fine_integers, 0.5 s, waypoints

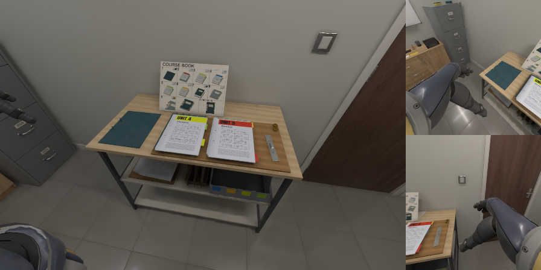R 454 -438 344, 58 45 -68, 81 -43 41, 96, tips 15 -12 123, 21 106 124, 4 106 125, -13 107 122, -28 104 102. L 330 457 407, 49 -17 -86, -39 -92 -4, 96, tips 15 12 123, 21 -106 124, 4 -106 125, -13 -107 122, -28 -104 102. Base. Camera 113 16 594, 74 14 -66, 19 -98 0
45364,-43815,34391,-23130,-16667,-12454,9600,1493,-1202,12307,2111,10564,12424,394,10632,12533,-1255,10667,12163,-2815,10435,10223,32991,45721,40673,29020,-6088,8183,9600,1501,1198,12309,2110,-10563,12424,398,-10617,12530,-1257,-10691,12154,-2816,-10435,10223,0,0,0

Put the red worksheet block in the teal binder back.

45505,-43659,34425,-23147,-16663,-12433,9600,1492,-1200,12307,2113,10562,12425,393,10631,12533,-1256,10666,12164,-2815,10434,10224,33132,45843,40610,29024,-6108,8176,9600,1501,1195,12310,2110,-10562,12425,398,-10616,12531,-1257,-10691,12154,-2816,-10435,10223,8619,9698,-19
